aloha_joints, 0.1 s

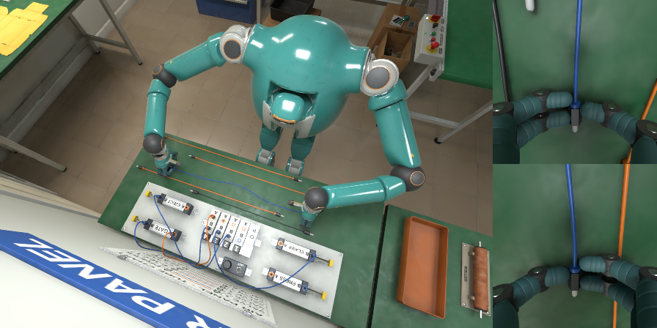R joints 31 65 -28 95 64 -89 25, 421 -435 1, 1 -8 -100, 100 -1 1, 10, tips 0 -14 130, 12 13 130, -12 12 131. L joints 53 49 -55 106 62 -95 64, 412 196 3, 0 7 -100, -100 -5 0, 8, tips 0 14 130, 12 -11 131, -12 -12 132. Torso joints 483. Base. Camera 651 75 955, -35 -19 -92, -36 93 -5
[0.928, 0.849, -0.953, 1.850, 1.084, -1.651, 1.114, 0.07, 0.000, 0.014, 0.130, 0.012, -0.011, 0.131, -0.012, -0.012, 0.132, 0.539, 1.141, -0.484, 1.660, 1.110, -1.556, 0.444, 0.08, 0.000, -0.014, 0.130, 0.012, 0.013, 0.130, -0.012, 0.012, 0.131, 0.483, 0.000, 0.000, 0.000]

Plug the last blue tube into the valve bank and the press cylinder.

[0.927, 0.848, -0.953, 1.850, 1.083, -1.651, 1.115, 0.05, 0.000, 0.014, 0.128, 0.012, -0.010, 0.129, -0.012, -0.009, 0.130, 0.539, 1.141, -0.485, 1.659, 1.110, -1.556, 0.444, 0.06, 0.000, -0.014, 0.128, 0.012, 0.013, 0.129, -0.012, 0.011, 0.129, 0.483, 0.000, 0.000, 0.000]
